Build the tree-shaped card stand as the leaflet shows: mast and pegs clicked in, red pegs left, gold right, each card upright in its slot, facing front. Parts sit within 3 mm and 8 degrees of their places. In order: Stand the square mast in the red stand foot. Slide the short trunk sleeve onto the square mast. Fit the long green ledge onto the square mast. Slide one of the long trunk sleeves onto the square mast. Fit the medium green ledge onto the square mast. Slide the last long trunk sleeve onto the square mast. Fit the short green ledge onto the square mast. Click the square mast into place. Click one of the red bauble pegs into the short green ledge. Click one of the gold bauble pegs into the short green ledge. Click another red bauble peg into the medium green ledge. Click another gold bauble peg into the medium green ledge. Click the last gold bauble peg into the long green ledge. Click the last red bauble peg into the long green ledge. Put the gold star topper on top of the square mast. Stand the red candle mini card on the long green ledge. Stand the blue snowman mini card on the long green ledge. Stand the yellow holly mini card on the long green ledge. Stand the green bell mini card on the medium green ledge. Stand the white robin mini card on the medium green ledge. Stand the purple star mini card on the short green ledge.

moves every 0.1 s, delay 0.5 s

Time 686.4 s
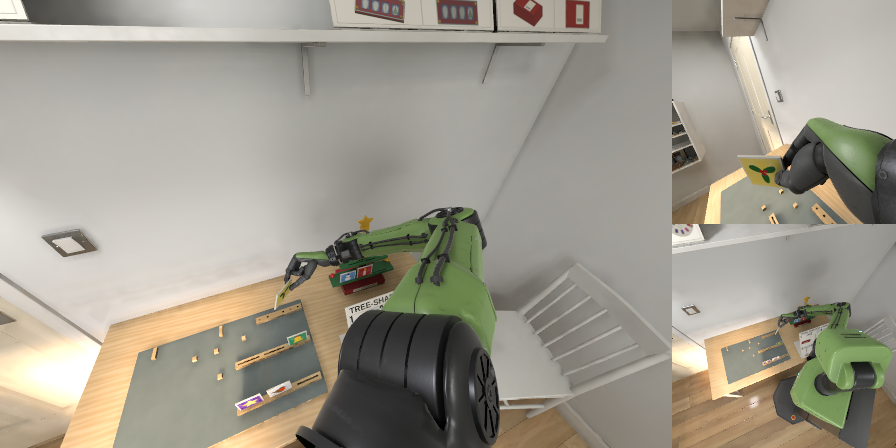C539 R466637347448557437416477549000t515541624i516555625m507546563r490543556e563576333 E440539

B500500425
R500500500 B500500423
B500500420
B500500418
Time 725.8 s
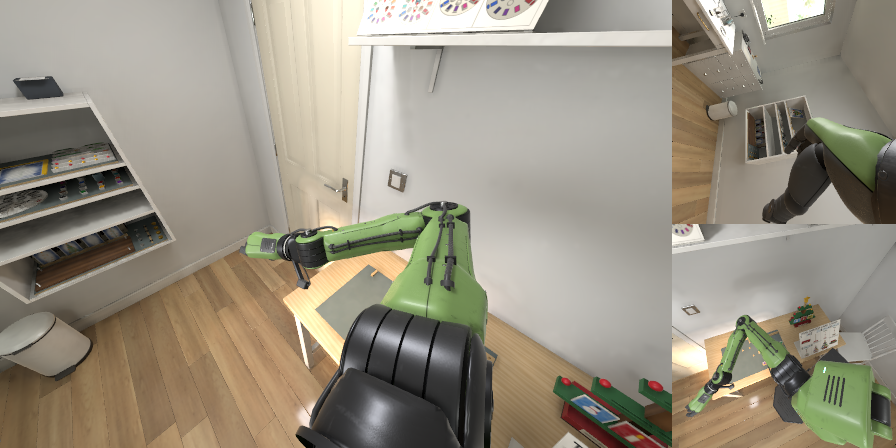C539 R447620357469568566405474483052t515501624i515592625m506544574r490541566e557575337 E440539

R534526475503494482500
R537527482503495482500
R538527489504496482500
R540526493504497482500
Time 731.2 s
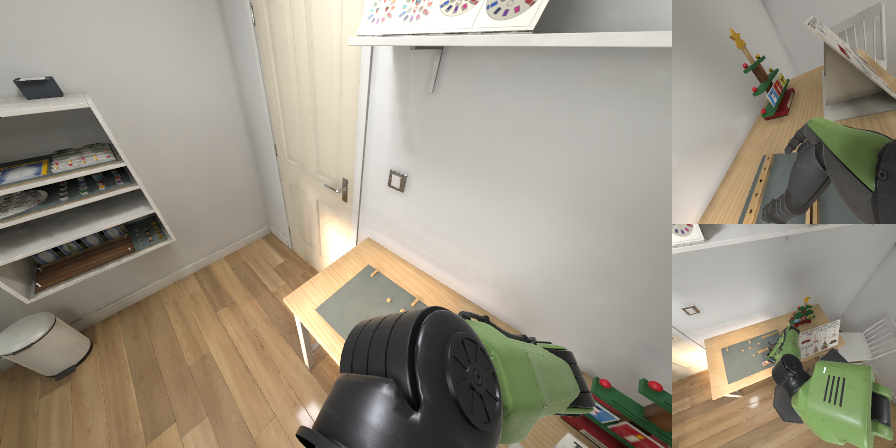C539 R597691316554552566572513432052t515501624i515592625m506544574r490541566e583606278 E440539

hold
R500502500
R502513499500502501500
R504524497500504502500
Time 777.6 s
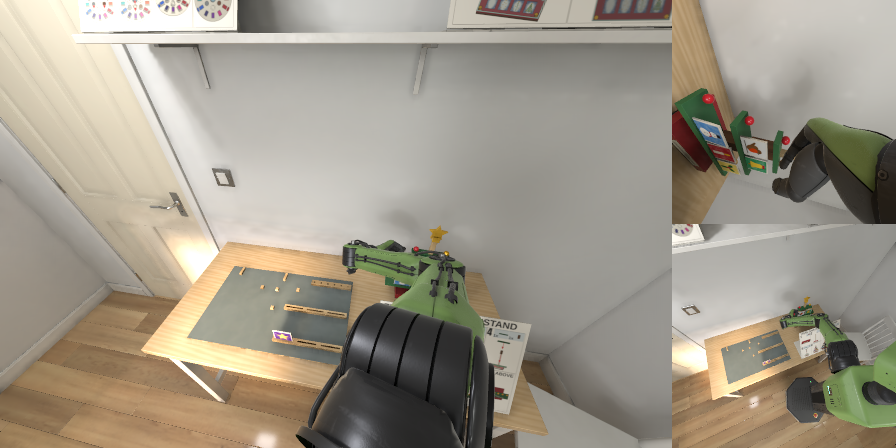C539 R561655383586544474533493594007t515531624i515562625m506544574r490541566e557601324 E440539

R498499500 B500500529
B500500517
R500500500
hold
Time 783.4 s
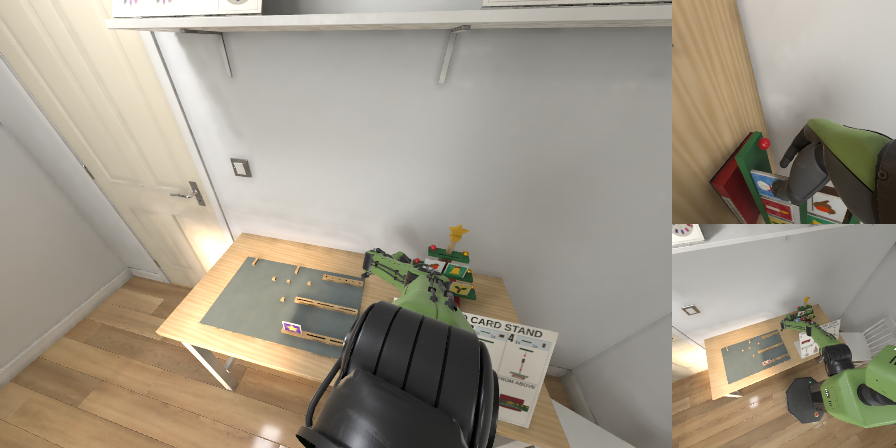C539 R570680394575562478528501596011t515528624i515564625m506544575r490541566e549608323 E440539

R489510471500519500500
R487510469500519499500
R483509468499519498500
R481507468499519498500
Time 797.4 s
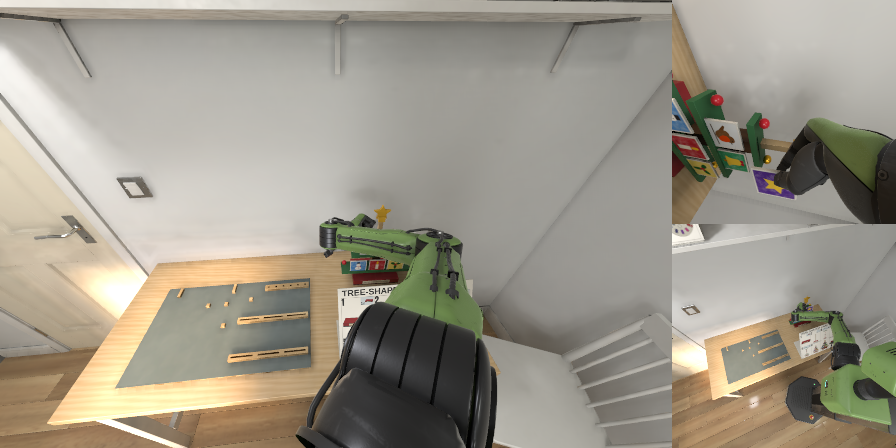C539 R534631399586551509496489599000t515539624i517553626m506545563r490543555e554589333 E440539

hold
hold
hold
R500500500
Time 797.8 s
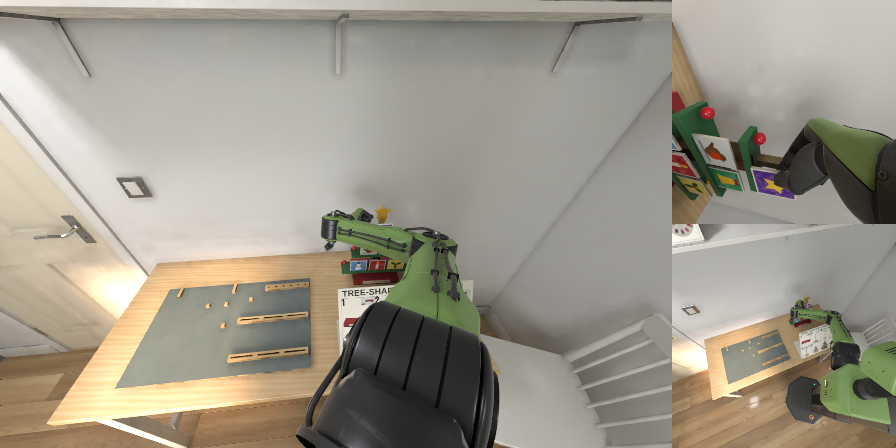C539 R534633407584554509495493600000t515539624i517553626m506545563r490543555e551592333 E440539

hold
hold
R499500504500499500500
R499500507499499501500
R500500506
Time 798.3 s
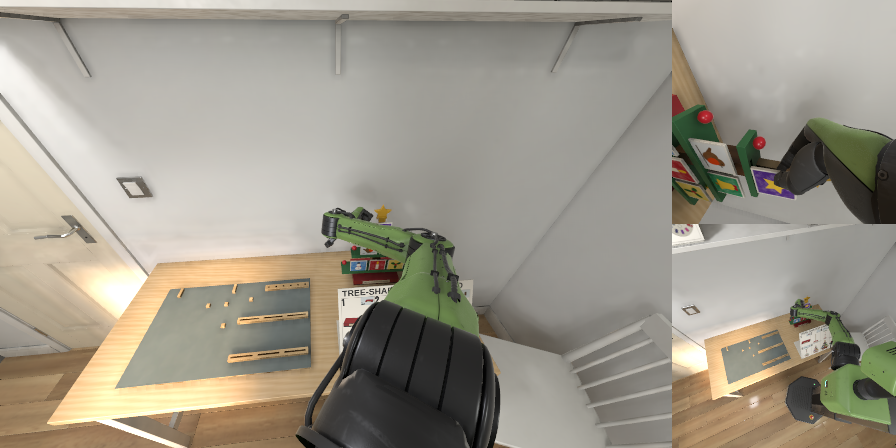C539 R534634408583555509494493600000t515539624i517553626m506545563r490543555e551592333 E440539

R500500504
hold
hold
hold
R499501499
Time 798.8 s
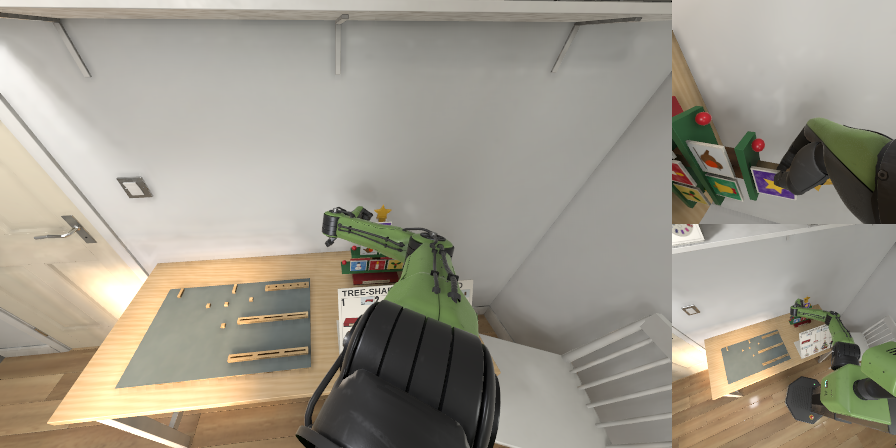C539 R534634410583556509494494600000t515539624i517553626m506545563r490543555e550592334 E440539

R499502500499500500500
hold
R500501500
hold
R500502499500501501500
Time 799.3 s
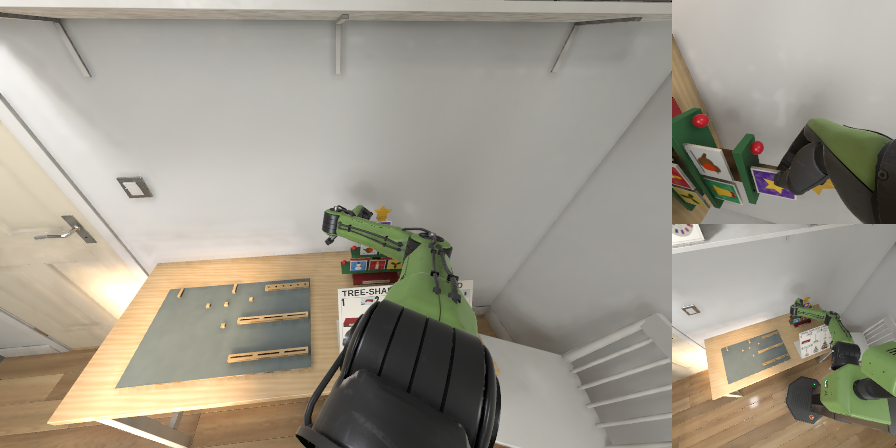C539 R534634411583556509494494600000t515539624i517553626m506545563r490543555e549593334 E440539

R500503499502501502500
R500503499503500502500
R500501499502500501500
hold
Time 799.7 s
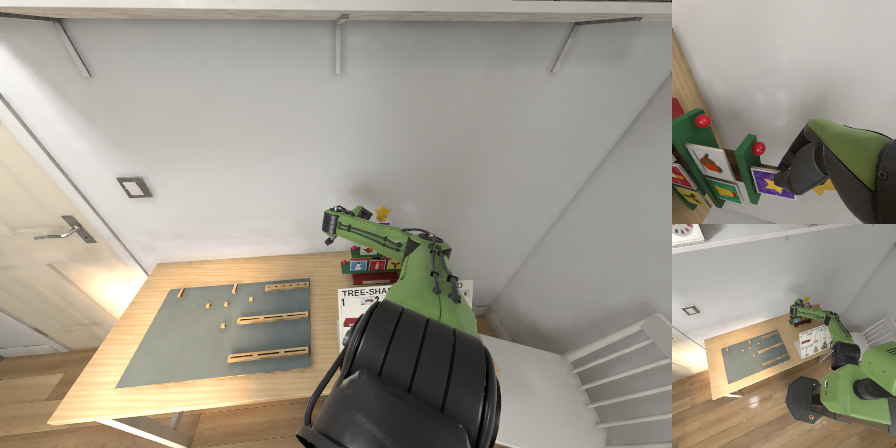C539 R534635411582556508494495600000t515539624i517553626m506545563r490543555e549593334 E440539

R500500500
hold
hold
hold
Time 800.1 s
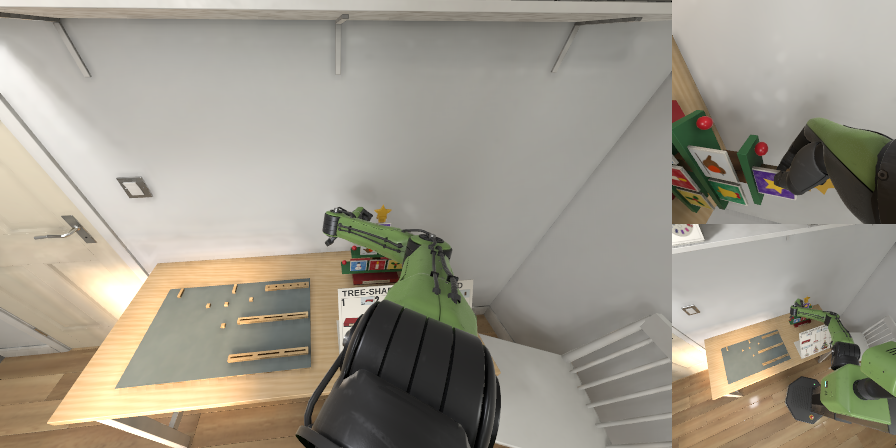C539 R534636411581558509494492600000t515539624i517553626m506545563r490543555e550593333 E440539

R500501500
R500503500
R500503500500500500500
R500503500
R500502500500500500500
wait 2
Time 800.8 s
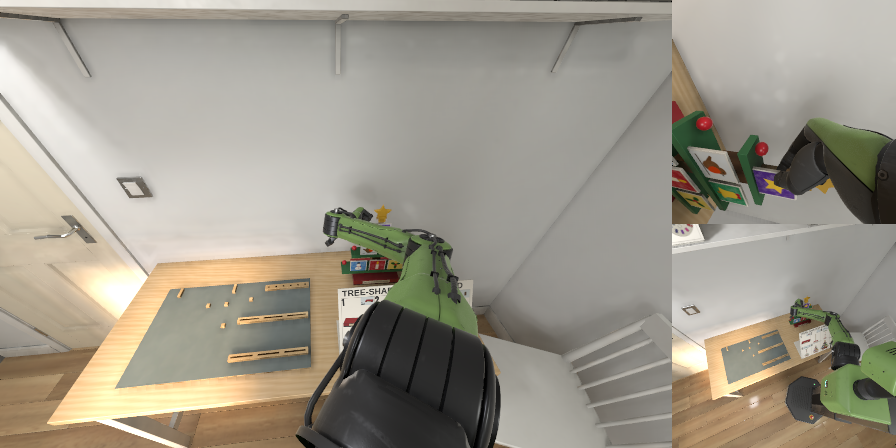C539 R534636411581558509494492600000t515539624i517553626m506545563r490543555e550593333 E440539

R500500499
R500500498501498499500
R500501498501497499500
R500501498501497499500
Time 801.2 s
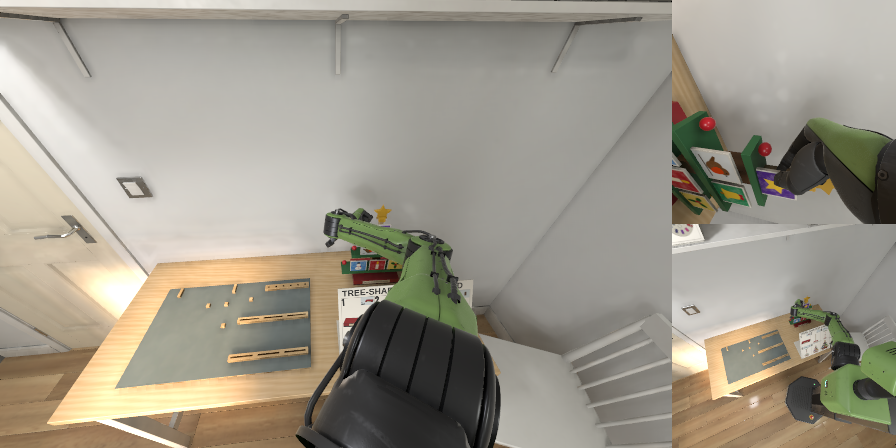C539 R534637411581558509494492600000t515539624i517553626m506545563r490543555e550594333 E440539

hold
hold
hold
hold
hold
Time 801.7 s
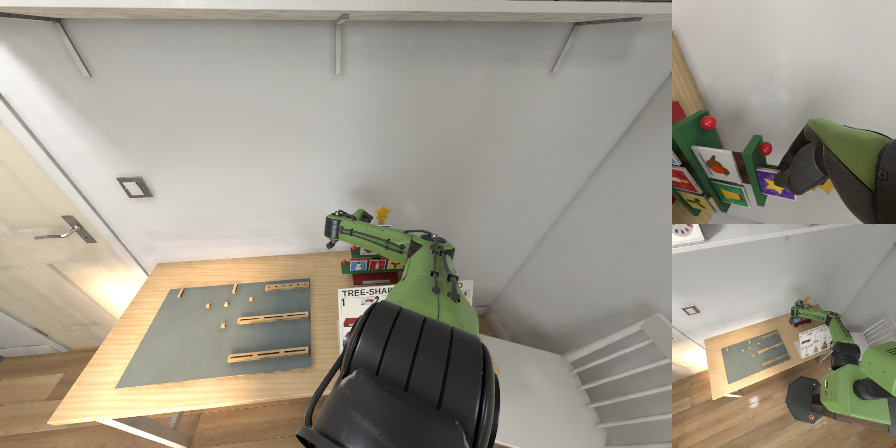C539 R534637410581557512491491599000t515539624i517553626m506545563r490543555e552593333 E440539

Rt502507498i501493498
Rt500502499i500498499
Rt500499500i500501500
Rt500497500i500502500
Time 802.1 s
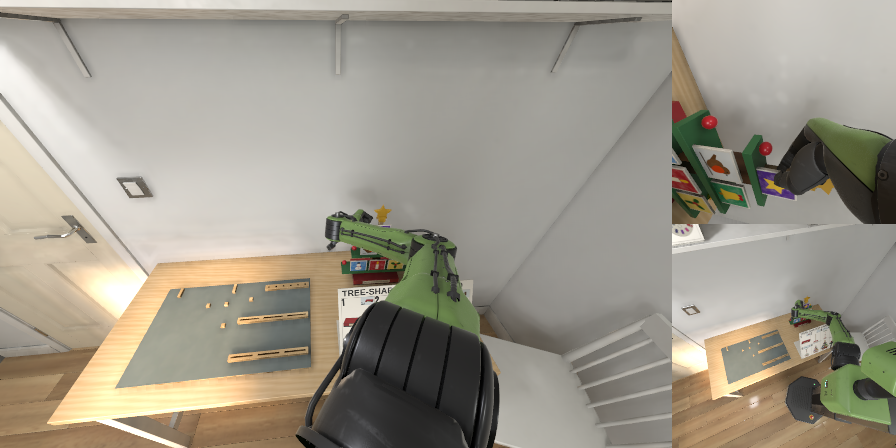C539 R534637410581557513490491599000t515539624i517553626m506545563r490543555e552592333 E440539

Rt501496500i500503500
Rt500495500i499505500m500500501r500500501
Rt500494500i499508500m500501504r500498505
Rt500496500i499506500m500500505r500499505
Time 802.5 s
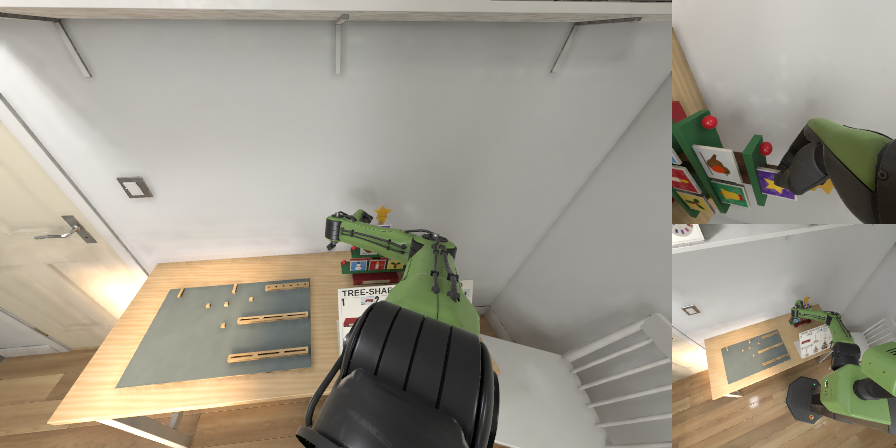C539 R534638410581557513490491599000t515538624i517554626m506545563r490543555e552592333 E440539

Rt500498500m500499508r500499505
Rr500499506
Rm500500503
Rm500500502
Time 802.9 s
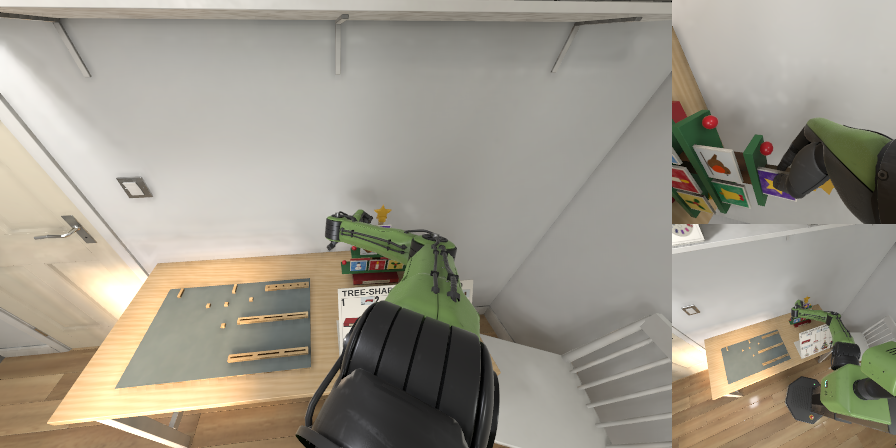C539 R534638410581557513490491599003t515534624i516558626m506545563r490543556e552592333 E440539

Rm500500502
Rr500500501
hold
R498498500m500499501
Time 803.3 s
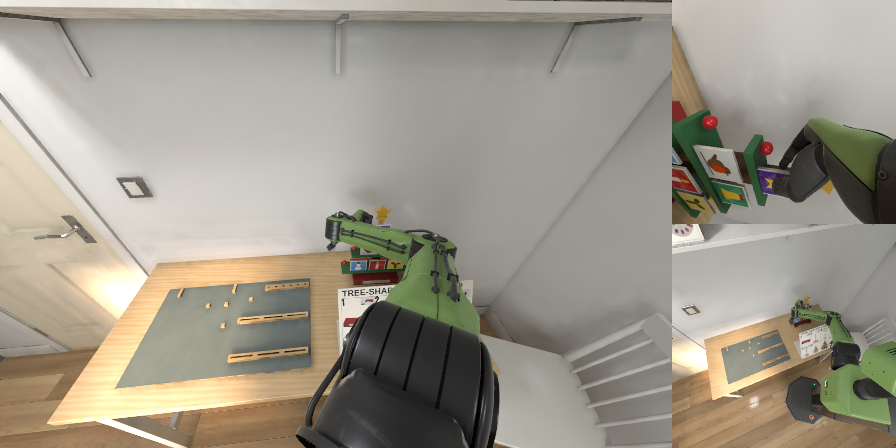C539 R534638410581557513490491599008t515531624i516563626m506544571r490541563e552592333 E440539

R492493500500500501500
R484487499500499501500
R476480498499498502500
R472473499500498502500
R475463500502497501500
R484456502504496498500
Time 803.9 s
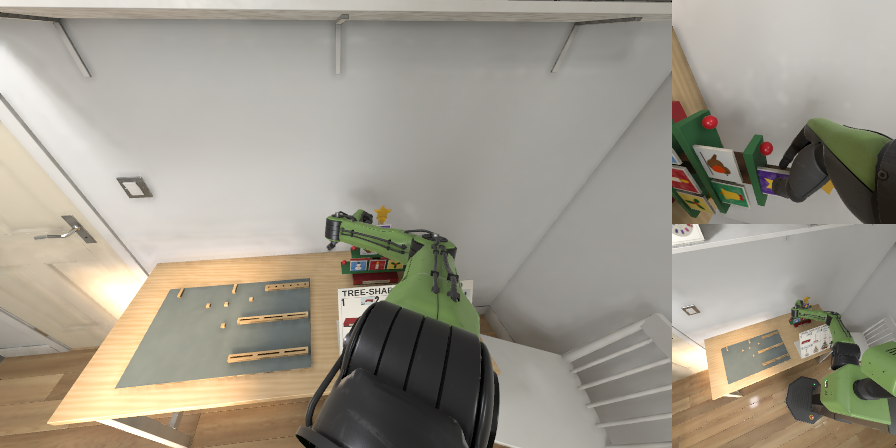C539 R533637410581557513490491599008t515531624i516563626m506544574r490540566e551593333 E440539

R494452503507496494500
R501450503509496492500
R502450502509496490500
R500450501510495489500
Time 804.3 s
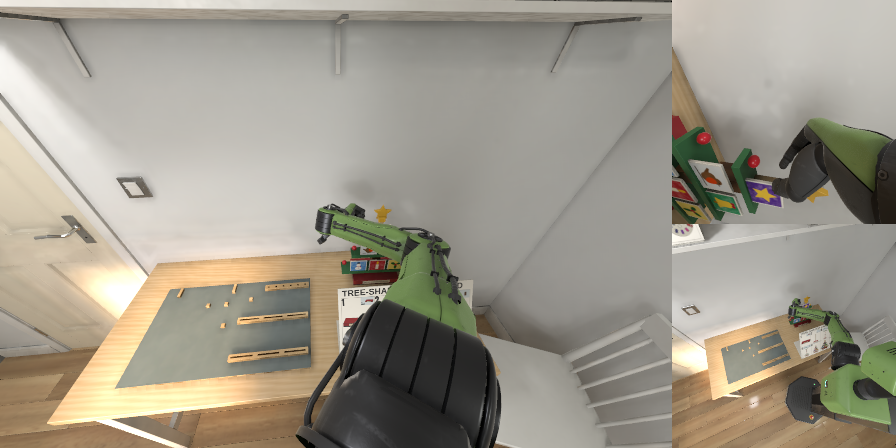C539 R523627410579560515488491599007t515531624i516563626m506543574r490540566e547591335 E440539

R496451499510495489500
R491452496510494489500
R487453493510493489500
R484456492509493489500
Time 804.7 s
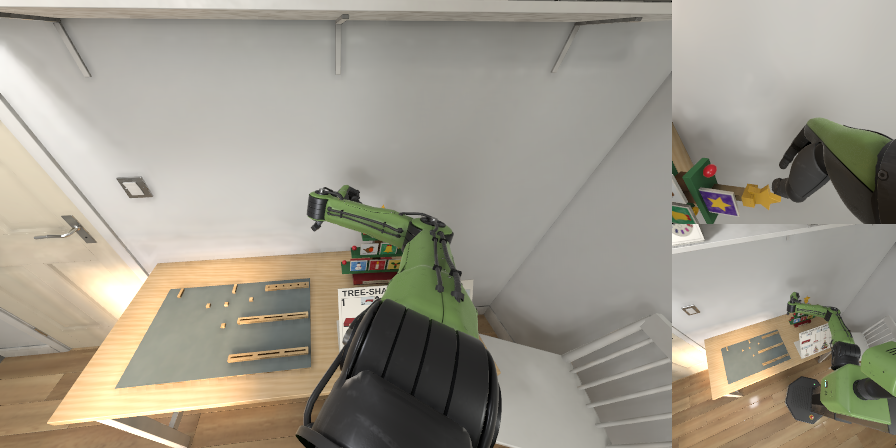C539 R521606412582551526480482596007t515531624i516563626m506543574r490540566e550579339 E440539

R484464491507494490500
R486472491506495492500
R492485495
hold
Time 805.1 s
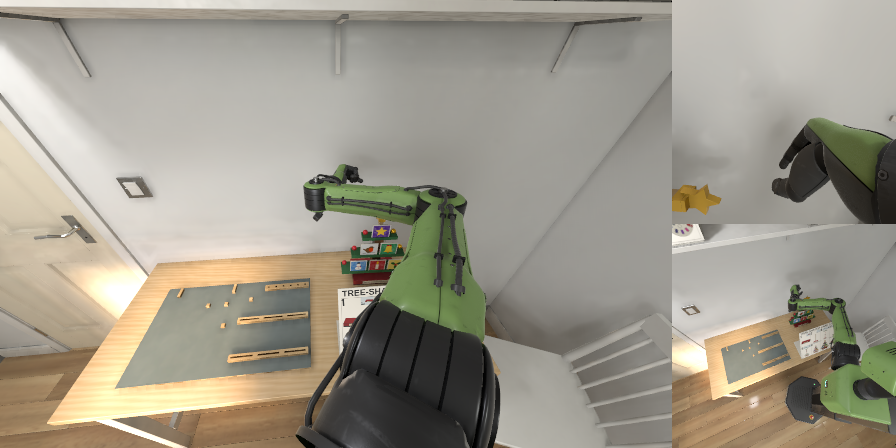C539 R518584411586531540468472590007t515531624i516563626m506543574r490540566e552561342 E440539

R500500500500500500500
hold
hold
hold
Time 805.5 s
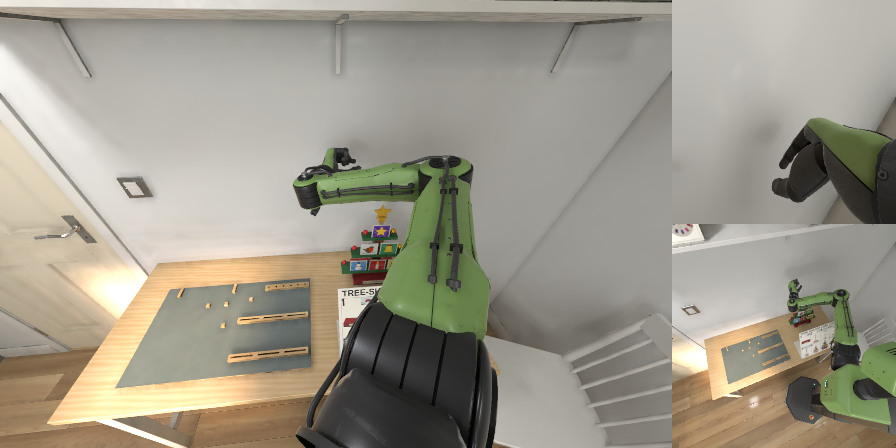C539 R512569408585515550456468584007t515531624i516563626m506543574r490540566e550550343 E440539

hold
hold
hold
hold
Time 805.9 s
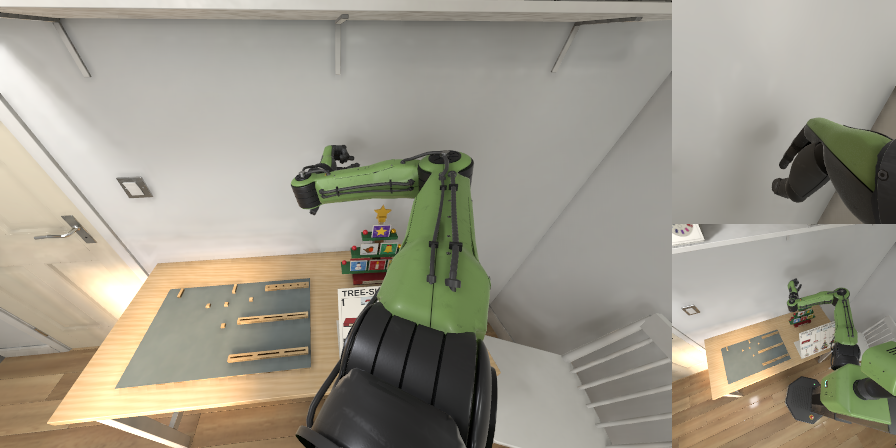C539 R512569408585515550456468584007t515531624i516563626m506543574r490540566e549550343 E440539

hold
hold
hold
hold
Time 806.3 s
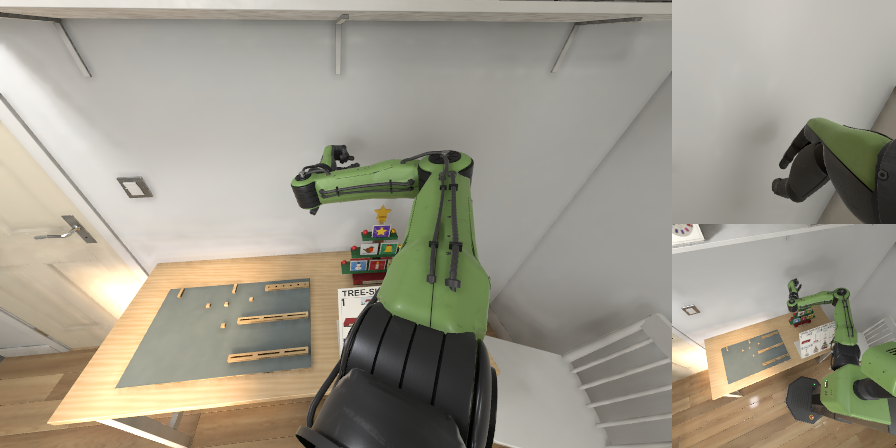C539 R512569408585515550456468584007t515531624i516563626m506543574r490540566e550550343 E440539

hold
hold
